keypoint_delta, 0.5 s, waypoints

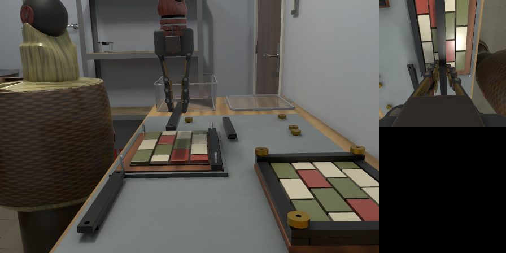R -34 153 854, 1 100 0, -100 1 5, 20. Camera 268, -1 24 97, 100 3 0

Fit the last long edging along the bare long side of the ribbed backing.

R406518458490500502506499501
